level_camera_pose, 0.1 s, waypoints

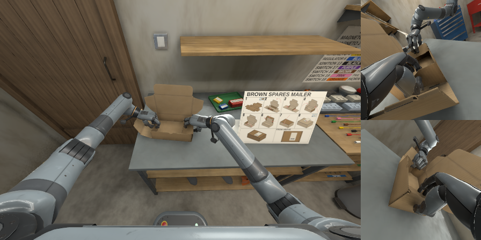R 62 559 445, -23 92 31, -86 -35 38, 37, tips 17 21 123, 26 75 125, 6 76 124, -13 40 64. L -151 587 469, 38 91 -14, -92 38 -1, 0, tips 16 -40 103, 25 -55 109, 6 -45 63, -14 -43 55. Base. Head 0 48. Camera 1423, 0 74 67, 100 0 0
R515640361477592531414465538037t500500500i500500500m500500500r500500500 L462647367538591486408538499000t500500500i500500500m500500500r500500500 B500500500 E500500

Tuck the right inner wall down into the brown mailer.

R516642362487597521404482522033t501503500i500499500m500497500r500500499 L461651367538591484407538497000t503493499i499513493m500501501r500500501 E499500
